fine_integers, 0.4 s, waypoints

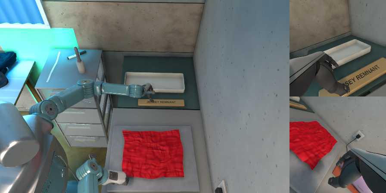R 428 22 118, 0 0 -100, 100 7 0, 27, tips 15 17 125, 15 76 126, 6 43 75. L 560 589 62, 42 2 -91, 5 -100 1, 44, tips 16 -6 125, 15 -87 126, 6 -43 74. Camera 567 -306 1194, -4 62 -79, 100 6 0
42782,2178,11772,21398,22958,31,2724,1472,1746,12492,1536,7596,12552,619,4344,7459,56024,58894,6235,-30613,-769,-6780,4405,1564,-618,12480,1545,-8702,12571,614,-4344,7417

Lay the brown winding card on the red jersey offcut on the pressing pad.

42781,2171,11778,21399,22964,31,2704,1473,1737,12493,1525,7577,12562,615,4267,7437,58136,58387,6211,-30553,-605,-6761,4391,1560,-630,12482,1549,-8723,12571,615,-4345,7429
